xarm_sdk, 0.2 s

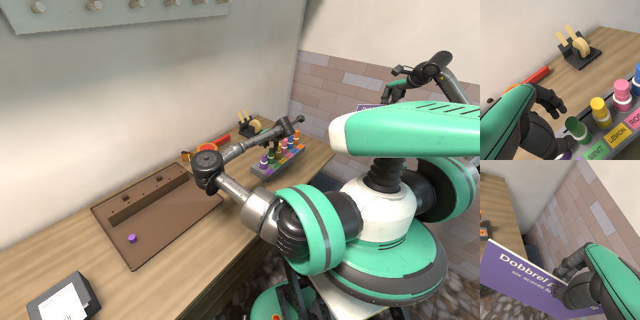R 395 -395 342, 0 0 -100, 94 -33 0, 0, tips 15 39 124, 24 51 125, 6 53 125, -10 43 56, -22 42 51. L 545 27 137, 11 -18 -98, -96 -27 -6, 34, tips 15 -22 124, 24 -71 125, 6 -70 125, -10 -41 58, -22 -41 53. Base. Camera -159 440 717, 72 -27 -63, -34 -94 2
right.set_servo_cartesian([395.5, -394.7, 342.1, 179.9, 0.1, 70.4])
right.set_gripper_position(0)
right.move_thumb(14.6, 38.9, 123.9)
right.move_index(24.3, 51.3, 125.3)
right.move_middle(5.6, 52.6, 125.2)
right.move_ring(-10.1, 43.1, 55.9)
right.move_little(-21.8, 41.6, 50.8)
left.set_servo_cartesian([545.4, 27.3, 137.2, -176.7, -11.5, -75.0])
left.set_gripper_position(304)
left.move_thumb(15.3, -21.5, 124.3)
left.move_index(24.0, -71.3, 125.4)
left.move_middle(5.6, -70.5, 125.1)
left.move_ring(-9.9, -41.2, 58.4)
left.move_little(-21.8, -40.6, 52.7)
base.move(0.0, 0.0, 0.0)

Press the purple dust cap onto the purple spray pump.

right.set_servo_cartesian([395.0, -394.4, 342.5, 179.9, 0.1, 70.4])
right.move_thumb(16.6, 59.2, 115.7)
right.move_index(21.1, 41.0, 120.8)
right.move_middle(5.2, 43.9, 120.7)
right.move_ring(-10.4, 42.5, 56.2)
right.move_little(-21.5, 41.6, 50.8)
left.set_servo_cartesian([532.1, 70.7, 151.8, -177.0, -11.1, -71.9])
left.set_gripper_position(347)
left.move_thumb(15.3, -19.5, 124.3)
left.move_index(24.0, -74.1, 125.4)
left.move_middle(6.6, -73.5, 125.1)
left.move_ring(-9.9, -40.2, 61.4)
left.move_little(-21.8, -39.6, 55.7)
base.move(-0.1, 0.1, 0.0)
